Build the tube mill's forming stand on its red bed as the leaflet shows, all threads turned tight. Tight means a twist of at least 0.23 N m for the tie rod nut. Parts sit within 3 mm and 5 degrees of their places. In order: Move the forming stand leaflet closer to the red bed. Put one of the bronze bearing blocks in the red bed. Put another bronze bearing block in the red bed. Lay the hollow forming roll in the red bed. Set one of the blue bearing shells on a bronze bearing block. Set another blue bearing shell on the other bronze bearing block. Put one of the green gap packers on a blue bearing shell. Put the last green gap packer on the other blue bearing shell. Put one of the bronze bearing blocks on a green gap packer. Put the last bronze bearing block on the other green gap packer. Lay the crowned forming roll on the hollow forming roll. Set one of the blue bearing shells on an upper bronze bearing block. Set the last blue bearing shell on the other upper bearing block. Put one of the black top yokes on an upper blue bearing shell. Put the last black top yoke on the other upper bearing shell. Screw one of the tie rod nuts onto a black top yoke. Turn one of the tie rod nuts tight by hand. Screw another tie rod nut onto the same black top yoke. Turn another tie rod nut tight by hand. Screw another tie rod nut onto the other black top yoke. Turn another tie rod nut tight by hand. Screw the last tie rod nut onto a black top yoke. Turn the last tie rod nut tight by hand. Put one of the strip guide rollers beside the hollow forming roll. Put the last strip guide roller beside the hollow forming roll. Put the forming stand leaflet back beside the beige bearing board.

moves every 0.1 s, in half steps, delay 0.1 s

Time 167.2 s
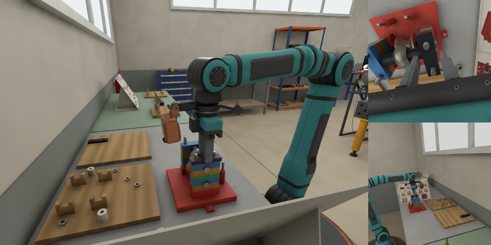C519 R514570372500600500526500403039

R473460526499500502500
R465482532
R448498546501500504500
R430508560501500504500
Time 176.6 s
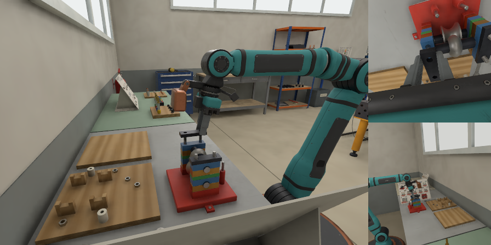C519 R513564403480598495525500403028

hold
R502498500
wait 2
R502502500
R502508500
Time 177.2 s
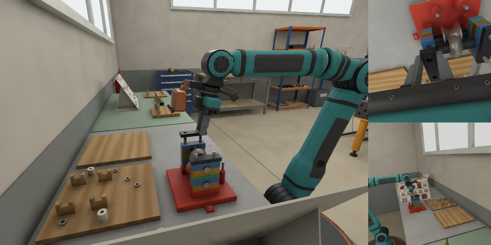C519 R513565403480598495525500403028

R502514500
R502518500
R502520500
R502522500
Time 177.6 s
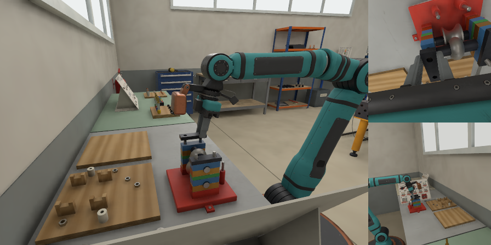C519 R513568403480598495525500403028

R502522500
R502522500
R502514500
hold
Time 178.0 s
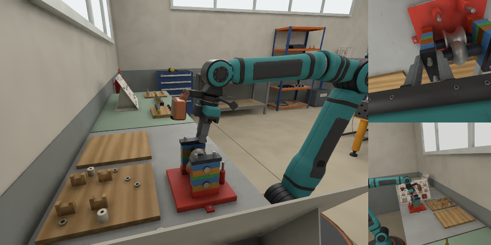C519 R513572403480598495525500403028

hold
R502500500500500500510
R502500500500500500507
hold
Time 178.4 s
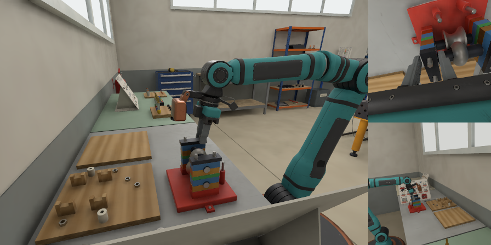C519 R513573403480598495525500403038

hold
R502494500
R502474500
R500452500500498500500
R486440497500490500500
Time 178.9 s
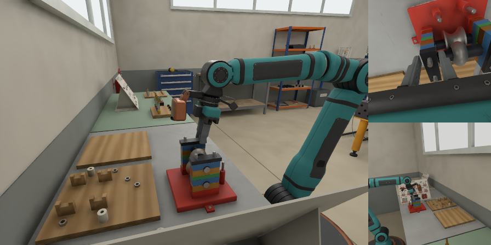C519 R513572403480598495525500403035

R471444492501482498500
R455462490501474496500
R445480487501468496500
R439494487502464494500
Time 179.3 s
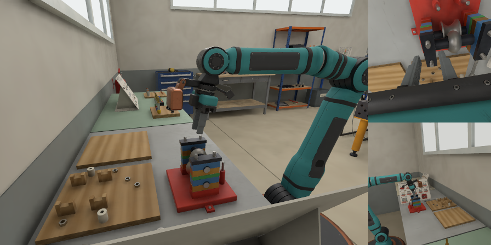C519 R509562402481598493534500406035

R433502485502460494500
R418512482505448494500
R400522478506436494500
R390536476507428493500
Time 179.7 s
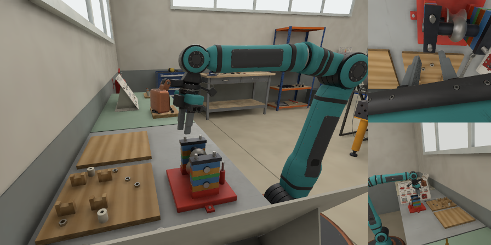C519 R497562399487599491556500417035

R386548477508426494500
R392556478509426495500
R396560480508426497500
R407560482507434496500
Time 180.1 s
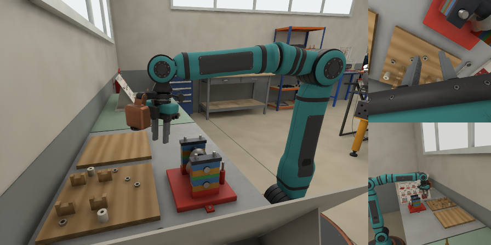C519 R476570395495600492587500450035

R419556484507442497500
R438546488506454498500
R451540490506462501500
R448544491506462501500
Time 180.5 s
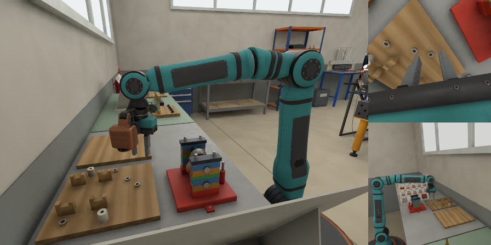C519 R461581392500600496599500486035

R443554489506458501500
R446558490504462500500
R462552492504474500500
R482532496502486502500
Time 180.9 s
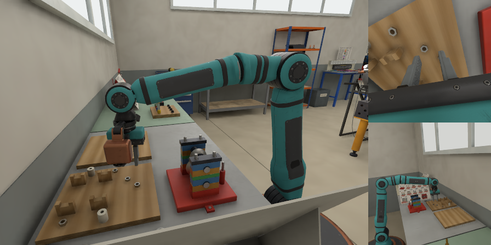C519 R451590390500600499599500510035

hold
R502502500
hold
hold
